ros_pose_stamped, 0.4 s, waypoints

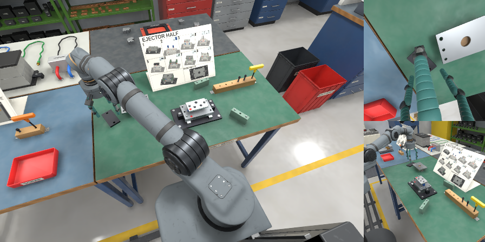R 648 332 63, 2 0 -100, 37 -93 0, 98. Base. Camera 8 146 748, 54 -18 -82, -31 -95 0
pose: {position: {x: 0.6476, y: 0.3319, z: 0.0627}, orientation: {x: -0.982, y: -0.191, z: -0.008, w: 0.000}}
gripper: {position: 0.0984}
base: {forward: 0.0000, left: 0.0000, turn_left: 0.000}

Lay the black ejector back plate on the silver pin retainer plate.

pose: {position: {x: 0.6436, y: 0.3296, z: 0.0128}, orientation: {x: -0.982, y: -0.191, z: -0.008, w: 0.000}}
